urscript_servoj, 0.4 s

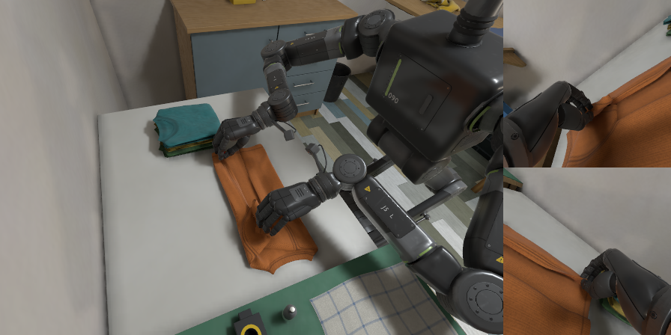R joints 59 43 -70 120 1 -75 76, 552 -145 792, 44 -1 -90, 90 -1 44, 0, tips 15 42 123, 21 56 126, 4 53 124, -12 50 122, -27 52 109. L joints 62 37 -75 123 -2 -84 78, 529 97 804, 45 0 -89, -89 0 -45, 0, tips 15 -43 123, 22 -57 125, 4 -56 124, -13 -52 122, -28 -54 109. Torso joints 189. Base. Camera 714 350 1364, -30 -57 -77, -92 38 7
servoj([1.0281, 0.7582, -1.2277, 2.0890, 0.0133, -1.3151, 1.3244]) # right
rq_move(255) # right
set_thumb([0.015, 0.042, 0.123]) # right
set_index([0.021, 0.056, 0.126]) # right
set_middle([0.004, 0.053, 0.124]) # right
set_ring([-0.012, 0.050, 0.122]) # right
set_little([-0.027, 0.052, 0.109]) # right
servoj([1.0768, 0.6478, -1.3086, 2.1410, -0.0316, -1.4654, 1.3653]) # left
rq_move(255) # left
set_thumb([0.015, -0.043, 0.123]) # left
set_index([0.022, -0.057, 0.125]) # left
set_middle([0.004, -0.056, 0.124]) # left
set_ring([-0.013, -0.052, 0.122]) # left
set_little([-0.028, -0.054, 0.109]) # left
set_torso([0.189])
set_base([0.000, 0.000, 0.0000])

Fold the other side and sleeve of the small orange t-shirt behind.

servoj([1.0128, 0.7588, -1.2359, 2.0895, -0.0260, -1.3080, 1.3387]) # right
set_thumb([0.016, 0.054, 0.118]) # right
set_index([0.020, 0.046, 0.122]) # right
set_middle([0.004, 0.052, 0.123]) # right
servoj([1.0692, 0.6532, -1.3445, 2.1416, -0.0791, -1.4596, 1.3948]) # left
set_thumb([0.016, -0.055, 0.118]) # left
set_index([0.021, -0.048, 0.122]) # left
set_middle([0.004, -0.053, 0.123]) # left
set_base([0.000, 0.000, -0.0001])
